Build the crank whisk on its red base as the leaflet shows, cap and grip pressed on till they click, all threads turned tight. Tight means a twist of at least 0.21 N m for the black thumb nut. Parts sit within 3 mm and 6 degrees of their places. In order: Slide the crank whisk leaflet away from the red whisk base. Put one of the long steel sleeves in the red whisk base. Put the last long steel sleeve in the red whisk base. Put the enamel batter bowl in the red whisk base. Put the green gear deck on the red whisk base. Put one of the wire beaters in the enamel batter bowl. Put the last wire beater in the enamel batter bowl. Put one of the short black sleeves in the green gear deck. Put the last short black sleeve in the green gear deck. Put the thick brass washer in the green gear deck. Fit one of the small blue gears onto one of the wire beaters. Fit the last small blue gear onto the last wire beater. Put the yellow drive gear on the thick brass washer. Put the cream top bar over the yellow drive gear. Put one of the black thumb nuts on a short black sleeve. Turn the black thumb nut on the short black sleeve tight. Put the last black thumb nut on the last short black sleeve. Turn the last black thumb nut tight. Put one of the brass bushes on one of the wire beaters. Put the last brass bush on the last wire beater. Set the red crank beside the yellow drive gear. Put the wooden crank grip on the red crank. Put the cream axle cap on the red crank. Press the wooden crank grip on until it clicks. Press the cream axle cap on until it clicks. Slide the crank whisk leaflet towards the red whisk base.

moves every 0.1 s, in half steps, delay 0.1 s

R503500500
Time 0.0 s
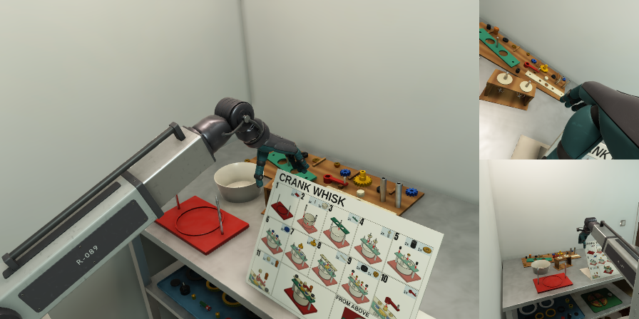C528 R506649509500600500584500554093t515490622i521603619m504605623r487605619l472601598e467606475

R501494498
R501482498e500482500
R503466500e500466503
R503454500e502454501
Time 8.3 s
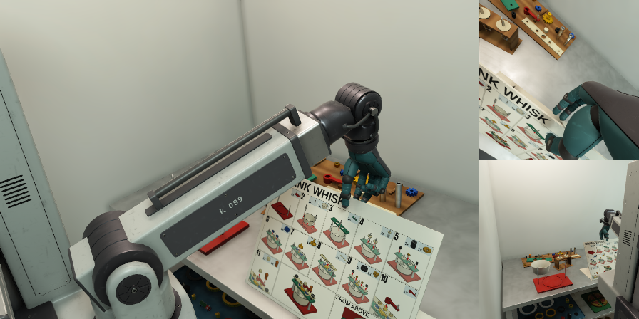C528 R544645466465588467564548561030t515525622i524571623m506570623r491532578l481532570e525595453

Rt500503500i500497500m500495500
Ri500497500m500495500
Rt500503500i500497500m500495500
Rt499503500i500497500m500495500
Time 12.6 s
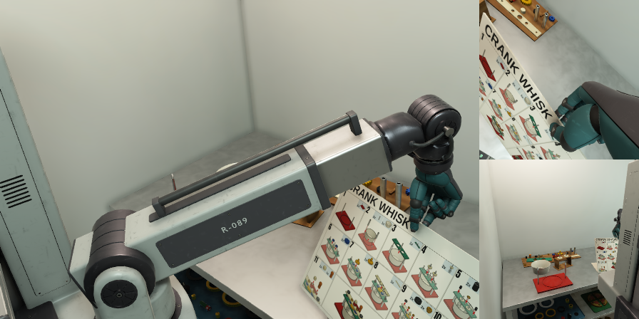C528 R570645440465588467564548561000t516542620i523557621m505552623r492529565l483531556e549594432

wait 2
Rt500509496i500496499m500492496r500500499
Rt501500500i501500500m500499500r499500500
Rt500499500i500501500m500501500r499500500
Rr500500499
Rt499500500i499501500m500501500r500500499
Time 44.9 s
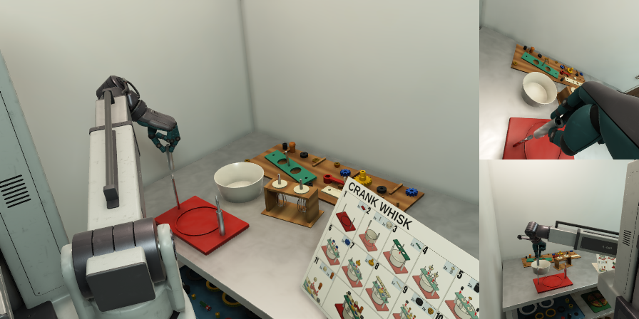C528 R427650565500600501598499522008t515535622i524560622m506556623r493529564l483531557e407604530

R499510502
R499510502
R500508500
R503508500
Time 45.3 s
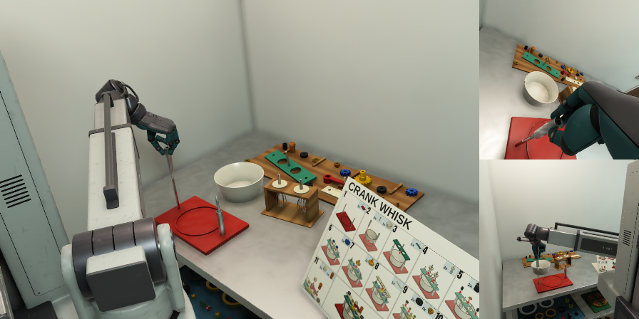C528 R426653565501600501598499522008t515535622i524560622m506556623r493529564l483531557e406606531

R504508498
R503508500
R503508500
R503508500
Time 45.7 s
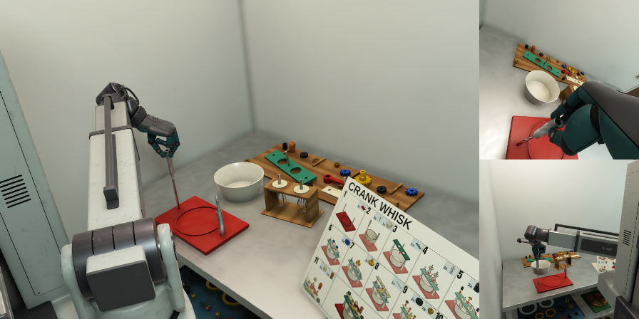C528 R426655565501600501598499522008t515535622i524560622m506556623r493529564l483531557e406608531

R504510498
R504510498
R503510500
R503510500
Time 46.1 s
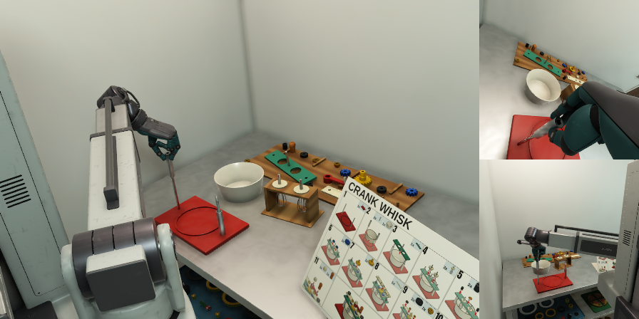C528 R426657565501600501598499522008t515535622i524560622m506556623r493529564l483531557e406610530

R503510500t500513495i499494498
R503510500
R503506500
hold
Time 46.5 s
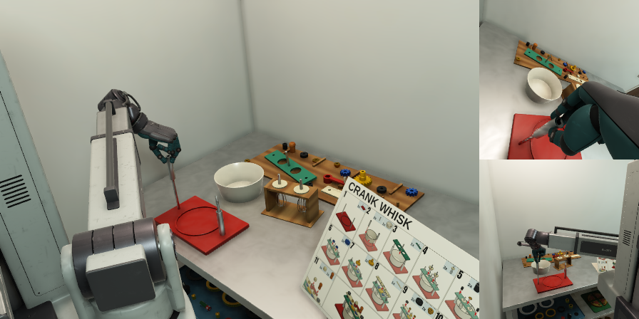C528 R426660565501600501598499522008t515535622i524560622m506556623r493529564l483531557e406612531

hold
R503514500
R503534500501500498500
R503552500
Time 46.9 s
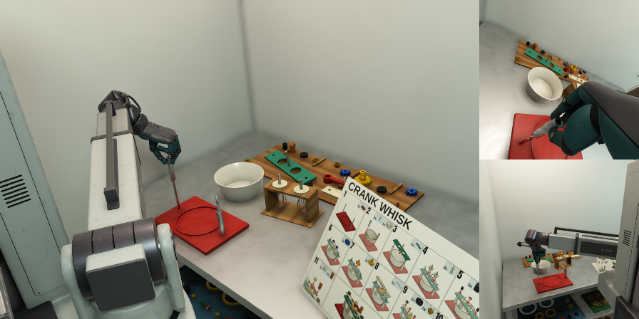C528 R426661565501600501598499522008t515535622i524560622m506556623r493529564l483531557e406613531

R503562500
R504568498
R504568498
R503564500
